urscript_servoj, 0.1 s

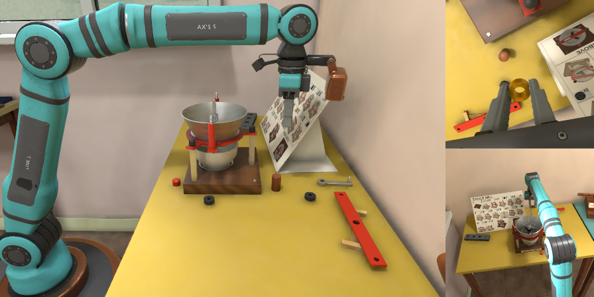R joints 55 17 74 0 89 16, 497 -632 190, -1 -1 -100, 94 33 -1, 25. Base. Camera -187 -900 455, 74 51 -43, 56 -83 -2
servoj([0.9647, 0.2917, 1.2859, -0.0077, 1.5586, 0.2727])
rq_move(197)
set_base([0.000, 0.000, 0.0000])

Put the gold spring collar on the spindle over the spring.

servoj([0.9341, 0.1798, 1.3629, -0.0032, 1.5930, 0.2239])
rq_move(255)
set_base([0.000, 0.000, 0.0003])
